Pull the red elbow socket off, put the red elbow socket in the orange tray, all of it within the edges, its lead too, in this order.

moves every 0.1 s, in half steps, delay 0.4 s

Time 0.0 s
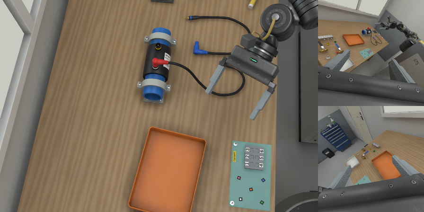C570 R539717329451542423420514559110e639690391 L589690194465535587584471546110e640709098

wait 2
R495502506500502497500
R488506514504506495500
R480510523507512490500e486472498
R473514531509516486500e482464499
R466518538509520483500e475454497
R460520546511522481500e470454497
R456524554513526480500e462450494
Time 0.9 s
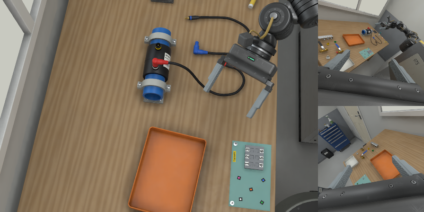C570 R537718331450544426422515561110e638689391 L589690194465535587584471546110e640709098

R452528559514530479500e458448492
R449530562516532478500e449446489
R449532564517534477500e442450487
R449534564517534479500e439454483
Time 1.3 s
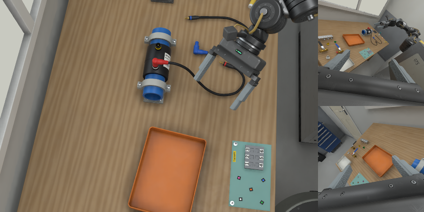C570 R529722340446556437434519573110e633680391 L589690194465535587584471546110e640709098

R449536564517536482500e438462482
R450536563517536482500e435468481
R455538562516534485500e435474481
R461538558515532486500e438482482
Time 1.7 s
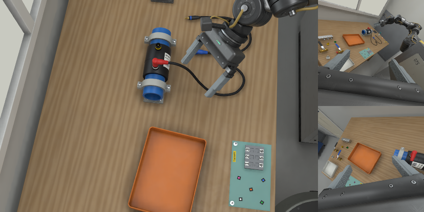C570 R520728351444569454453520586110e622669389 L589690194465535587584471546110e640709098

R466538554514532489500e444490483
R472536552514530492500e448492482
R477532545512524493500e455498484
R482528539511522494500e460502488
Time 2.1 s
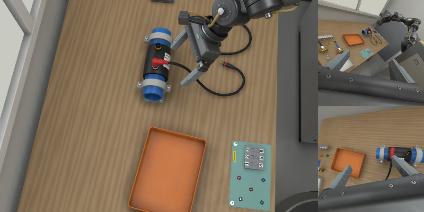C570 R509737366446581479481513597110e609662385 L589690194465535587584471546110e640709098

R486524531509518496500e467504490
R491520524508514497500e477504493
R495514516505510496500e482502493
R499506508
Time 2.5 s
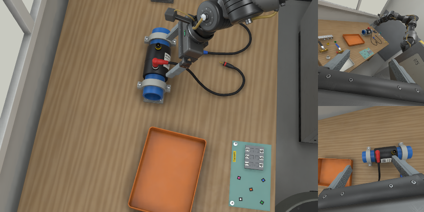C570 R503744377449586497502505600110e598661381 L589690194465535587584471546110e640709098

hold
hold
R494510499501500502475
R488524501500500500460
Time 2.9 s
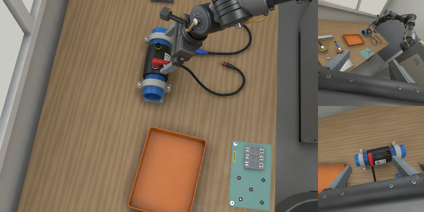C570 R501748381452587505511500599110e592662379 L589690194465535587584471546110e640709098

R483538501500500500460
R477544500500500500460
R479544499500500500460
R480538500500500500460
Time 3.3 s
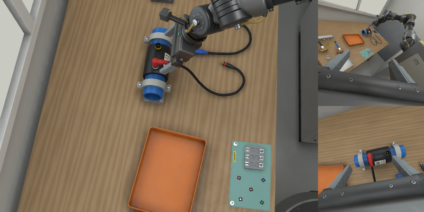C570 R500749381451587506511500599110e591662379 L589690194465535587584471546110e640709098

R481532502500500500472
R484530502
R488526501
R490518500
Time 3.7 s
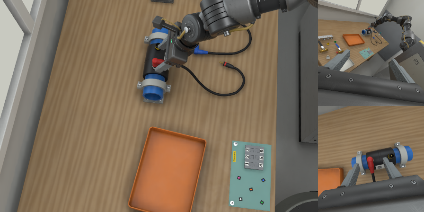C570 R496758381452587505511500599057e586670380 L588690194465535587584471546110e640709098

R494508499
hold
hold
R500500500501500502464
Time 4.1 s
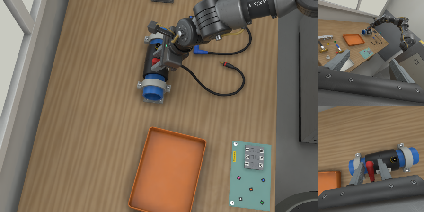C570 R493764382452588505511500599037e583676380 L589690194465535587584471546110e640709098

R500500500
hold
hold
hold
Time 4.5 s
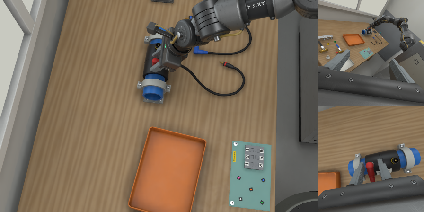C570 R492765382452587505511500599037e582678380 L589690194465535587584471546110e640709098

hold
hold
R501500504500500500500
hold
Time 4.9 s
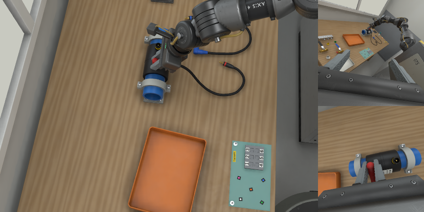C570 R492765381451587506511500599018e582678380 L589690194465535587584471546110e640709098

hold
R501494504
R501486504
R501476504
R501466504
R501456504
R501444504 L509498496
R501442504
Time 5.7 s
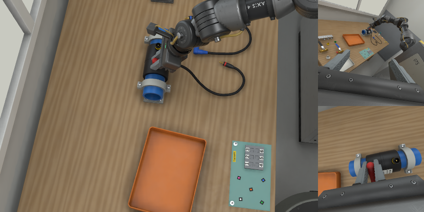C570 R492765381452587505511500599017e582677380 L588690194465535587584471546110e640709098

R502460499
R497470500
R497478500
R500484500 L500500500
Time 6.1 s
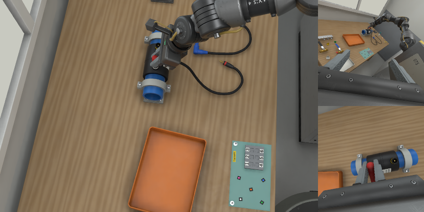C570 R492759382452587505511500599017e583674379 L588690194465535587584471546110e640709098

hold
hold
hold
hold
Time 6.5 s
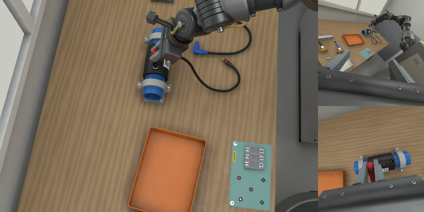C570 R492752382451587505511500599017e585670379 L588690194465535587584471546110e640709098

R500500500
hold
R502490496
R501480494
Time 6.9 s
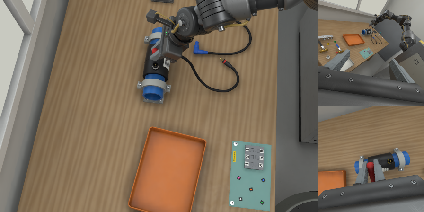C570 R492751382451587506511500599017e585670379 L589690194465535587584471546110e641709098

R500466490
R502458483
R502448476500498500500
R502440466500496500500
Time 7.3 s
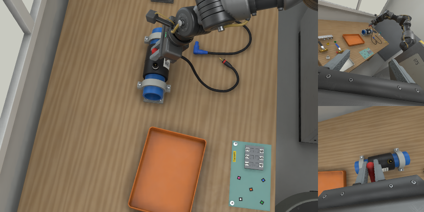C570 R492751382451587505511500599017e585669379 L589690194465535587584471546110e640709098

R500436460
R498432451498496501500
R496432445
R493430438500494500500
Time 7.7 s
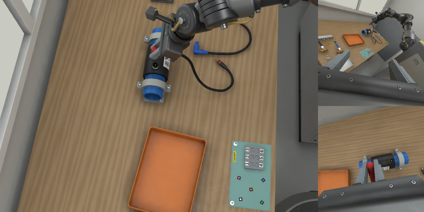C570 R492742378451587505510500599017e586665378 L589690194465535587584471546110e640709098

R488432431500494500500
R483434422500494500500
R481442416498494501500
R476448410498492501500
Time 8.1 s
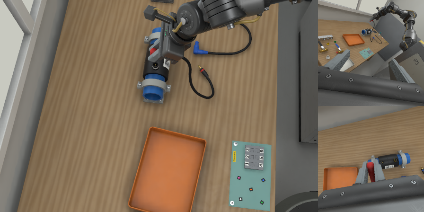C570 R492729369450587504508500600017e587657375 L589690194465535587584471546110e640709098

R471456406500492503500
R470468405500492503500
R467480401500492503500
R465490401498492501500
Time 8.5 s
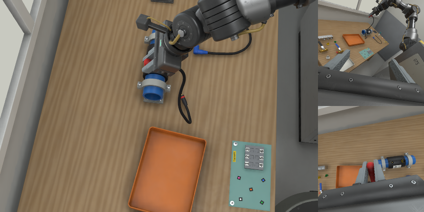C570 R488715353450586502504500600017e583647367 L589690194465535587584471546110e640709098

R463496402498492501500
R463498400500492503500
R467500407500492503500
R471498416500494503500
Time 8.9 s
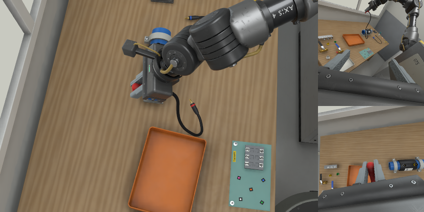C570 R482708332448585499498500600017e576640356 L589690194465535587584471546110e640709098

R477498437498496501500
R485498461498496501500
R493500480
R500498493
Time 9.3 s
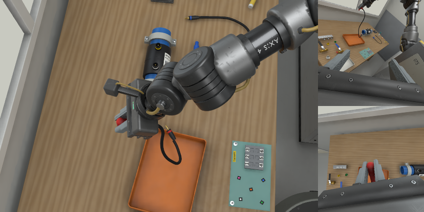C570 R475708314447585497493500600017e566636342 L589690194465535587584471546110e640709098

R502498499
hold
hold
hold
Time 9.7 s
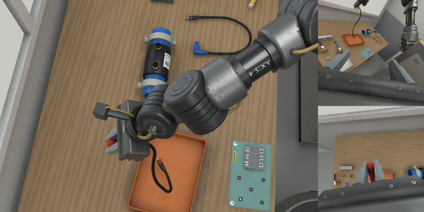C570 R471708302447584494490500600017e562636335 L589690194465535587584471546110e640709098

hold
hold
hold
hold
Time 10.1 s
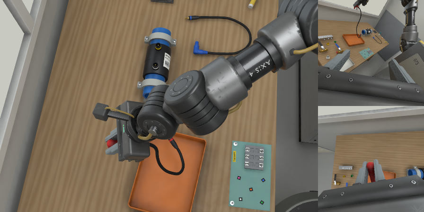C570 R471708302446584494490500599017e562636335 L589690194465535587584471546110e640709098

hold
hold
hold
hold
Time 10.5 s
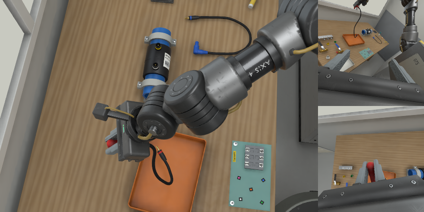C570 R471708302446584494490500599017e562636335 L589690194465535587584471546110e640709098

hold
hold
hold
hold
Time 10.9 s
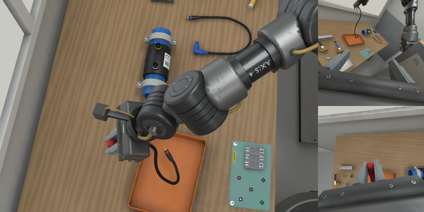C570 R471708302446584494490500599017e562636335 L589690194465535587584471546110e640709098

hold
R502514503
R506530505
R509544508
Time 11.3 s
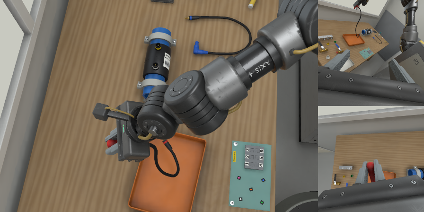C570 R471708302446584494490500599017e562636335 L589690194465535587584471546110e640709098

R511552511499502498500
R515562513499504498500
R519568515498506497500
R523576517496508498500
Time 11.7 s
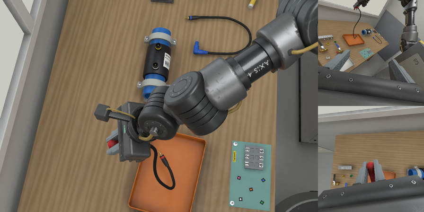C570 R471711302446584494490500599017e562637336 L589690194465535587584471546110e640709098

R526580521494510499500
R529584525493512498500
R532588526490512497500
R533592527490516497500
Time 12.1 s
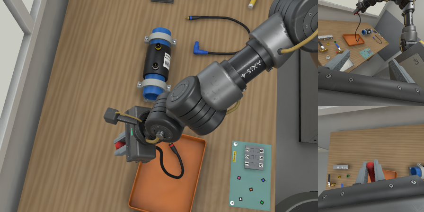C570 R473722304447585495492501600017e560642340 L589690194465535587584471546110e640709098

R533590527489518499500
R536592528488520497500
R535588526485522497500
R533586527485524497500
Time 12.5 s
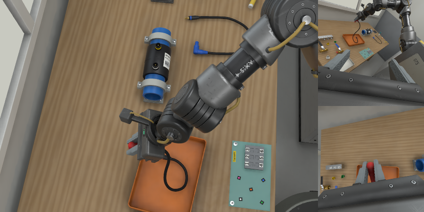C570 R480741310448585495501507600017e558651347 L589690194465535587584471546110e640709098

R532584526485526497500
R527578522486526498500
R525572519486524498500
R522564516486522498500
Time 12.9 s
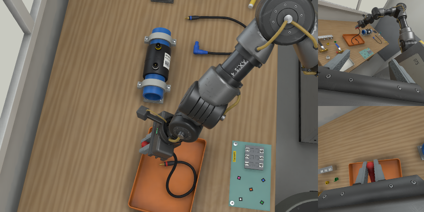C570 R487760315449586495516516598017e558663355 L589690194465535587584471546110e640709098

R518556514486522498500
R514546512489520499500
R509536508492514499500
R505522504494508499500
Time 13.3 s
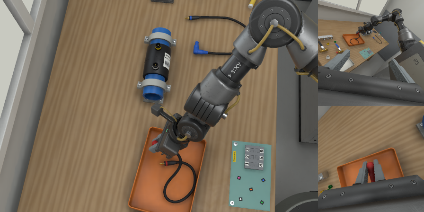C570 R493777320449586495534525591017e557674359 L589690194465535587584471546110e640709098

hold
hold
hold
hold
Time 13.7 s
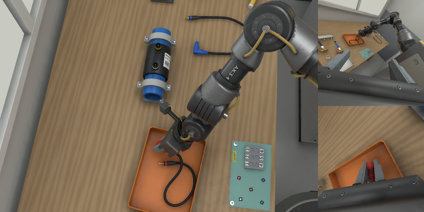C570 R496788323450586495546532583017e557681361 L589690194465535587584471546110e640709098

hold
R500498500500500500510
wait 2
R502500499
R502500499500500500509
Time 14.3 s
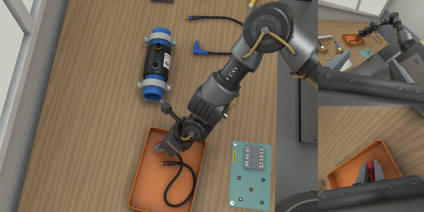C570 R496789323450586494548533582017e557681361 L589690194465535587584471546110e640709098

hold
hold
hold
R501494502
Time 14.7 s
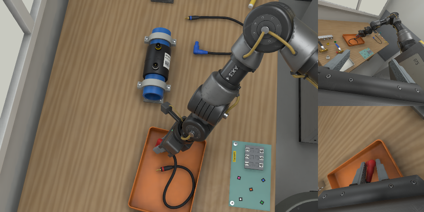C570 R496789323450586494548533581027e557681361 L589690194465535587584471546110e640709098

R503482500
R507466500
R511452501
R516440498500500500513e532490529
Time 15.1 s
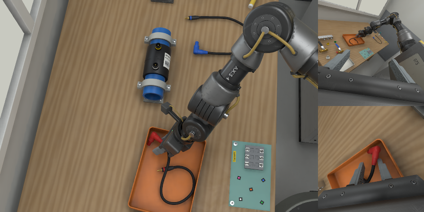C570 R496789323450586494548533581036e557681361 L589690194465535587584471546110e640709098

R523430490
R531420481500500500537
R539410472
R543406467502500499538
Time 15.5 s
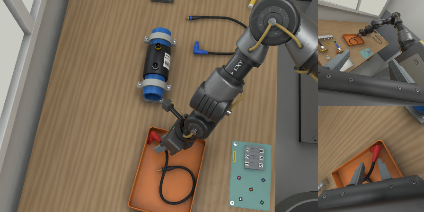C570 R497784323450586494548533581036e561679364 L589690194465535587584471546110e640709098

R544406466
R540416470502500499523
R531434479
R520460487
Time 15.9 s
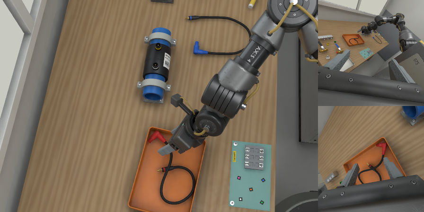C570 R503766320449586494547534581073e568675370 L589690194465535587584471546110e640709098

R508484494
hold
R500500500
hold
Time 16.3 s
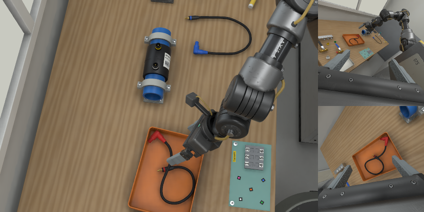C570 R512748313449586494547533582110e571663368 L589690194465535587584471546110e640709098

hold
hold
hold
hold
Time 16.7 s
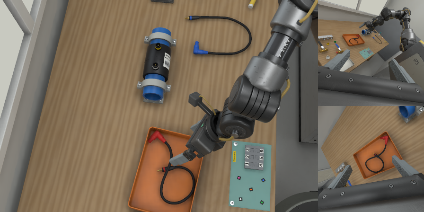C570 R513746313450586494547533582110e572661367 L589690194465535587584471546110e640709098

hold
hold
hold
hold
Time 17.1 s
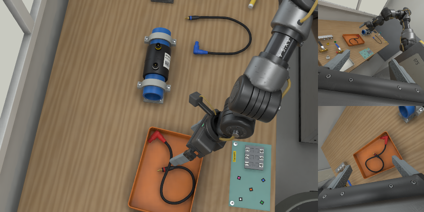C570 R513746313450586494547533582110e572661367 L589690194465535587584471546110e640709098

hold
hold
hold
hold
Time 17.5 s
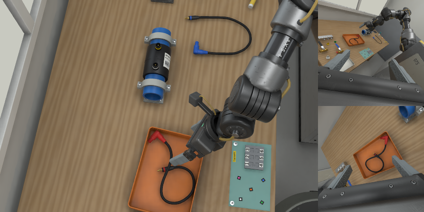C570 R513746313450586494547533582110e572661367 L589690194465535587584471546110e640709098

hold
hold
hold
hold
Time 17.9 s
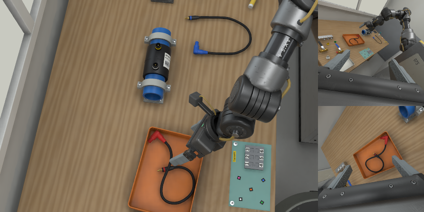C570 R513746313450586494547533582110e572661367 L589690194465535587584471546110e640709098

done
